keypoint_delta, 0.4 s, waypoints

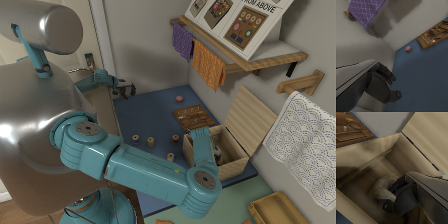R 185 777 530, -21 98 -8, 91 22 34, 27, tips 15 26 124, 21 68 125, 4 68 125. L -210 699 920, 12 98 13, -65 18 -74, 29, tips 15 -25 125, 21 -70 125, 4 -69 125. Base. Camera 807, 1 67 75, 100 -2 0

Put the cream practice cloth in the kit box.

R506486502470483487474499488t500500500i500500500m500500500 L500500500503499503497501497t499499500i500500500m500500500 B500500500
